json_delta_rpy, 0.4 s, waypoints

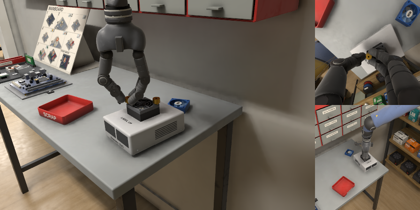R 635 -525 876, 1 1 -100, 41 -91 0, 5, tips 0 -15 178, 15 12 179, -15 13 179. Base. Camera 96 -845 1140, 83 36 -43, 38 -92 -5

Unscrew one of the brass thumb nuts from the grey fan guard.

{"arm": {"position": {"x": 0.5, "y": -0.1, "z": -0.6}, "rotation": {"roll": -0.2, "pitch": 0.2, "yaw": 5.2}, "grip": 0.00, "thumb": {"thumb_x": 0.0, "thumb_y": 5.8, "thumb_z": -4.3}, "index": {"index_x": 0.0, "index_y": -4.3, "index_z": -2.9}, "middle": {"middle_x": 0.0, "middle_y": -2.3, "middle_z": -0.8}}, "base": {"forward": 0.0, "left": -0.1, "turn_left": 0.0}}
